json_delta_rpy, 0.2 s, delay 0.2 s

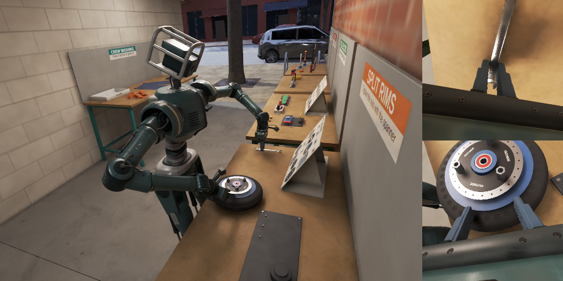R 315 -195 72, 20 69 -69, 96 -28 0, 70. L 368 373 30, 0 0 -100, -1 -100 0, 14. Base. Camera 630 -1032 749, -36 83 -41, 93 37 -8

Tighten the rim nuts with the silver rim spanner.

{"left": {"position": {"x": -7.1, "y": -50.3, "z": 15.0}, "rotation": {"roll": 0.1, "pitch": -0.1, "yaw": 8.0}, "grip": 0.00}}
